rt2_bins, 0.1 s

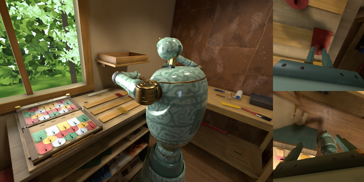R 337 -432 240, 0 1 -100, -86 -50 -1, 110. L 474 -97 46, 0 1 -100, 1 -100 -1, 24. Base. Camera -266 687 567, 62 -68 -40, -72 -69 6

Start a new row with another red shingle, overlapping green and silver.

0 128 128 128 128 128 128 0 128 128 128 128 128 128 255 128 128 128
